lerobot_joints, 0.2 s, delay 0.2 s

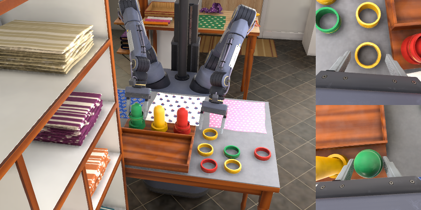R joints -31 26 -17 108 -41 28 45, 528 -129 81, 49 0 -87, 0 -100 0, 67. L joints -2 23 -2 114 -45 17 26, 516 208 32, 49 -8 -87, -17 -99 0, 84. Torso joints 400. Base. Camera 1716 233 940, -82 -18 -55, -20 98 -2
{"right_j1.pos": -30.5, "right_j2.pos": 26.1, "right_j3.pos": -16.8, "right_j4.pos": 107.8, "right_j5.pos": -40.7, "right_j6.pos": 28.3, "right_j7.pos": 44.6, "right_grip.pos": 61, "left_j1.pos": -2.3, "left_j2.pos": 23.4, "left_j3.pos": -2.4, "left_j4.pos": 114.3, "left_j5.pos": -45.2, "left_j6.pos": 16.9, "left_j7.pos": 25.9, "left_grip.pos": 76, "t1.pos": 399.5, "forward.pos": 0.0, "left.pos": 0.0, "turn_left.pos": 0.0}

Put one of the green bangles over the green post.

{"right_j1.pos": -30.7, "right_j2.pos": 27.4, "right_j3.pos": -17.7, "right_j4.pos": 108.4, "right_j5.pos": -41.6, "right_j6.pos": 26.4, "right_j7.pos": 45.8, "right_grip.pos": 52, "left_j1.pos": -3.3, "left_j2.pos": 25.1, "left_j3.pos": -3.7, "left_j4.pos": 113.7, "left_j5.pos": -46.2, "left_j6.pos": 15.6, "left_j7.pos": 27.1, "left_grip.pos": 76, "t1.pos": 399.5, "forward.pos": 0.0, "left.pos": 0.0, "turn_left.pos": 0.0}
